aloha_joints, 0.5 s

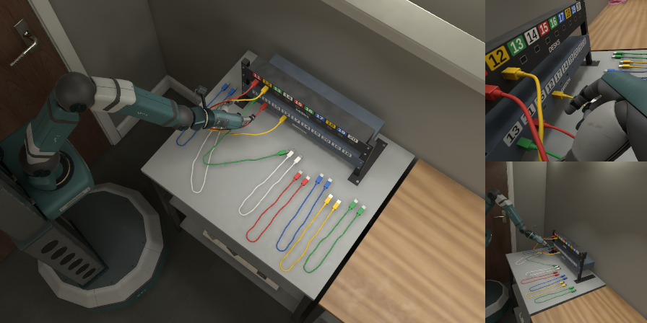R joints 26 28 117 -23 69, 642 -238 947, 75 26 -61, 28 -96 -8, 50, tips 14 1 124, 15 89 125, 6 43 74. Torso joints 573. Base. Camera 111 -866 2480, 25 29 -92, 75 -67 -1
[0.447, 0.490, 2.034, -0.395, 1.202, 0.52, 0.014, 0.001, 0.124, 0.015, 0.089, 0.125, 0.006, 0.043, 0.074, 0.573, 0.000, 0.000, 0.000]

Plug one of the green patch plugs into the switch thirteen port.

[0.493, 0.347, 2.133, -0.243, 0.972, 0.48, 0.015, 0.005, 0.124, 0.015, 0.089, 0.125, 0.006, 0.043, 0.074, 0.573, 0.000, 0.000, 0.001]
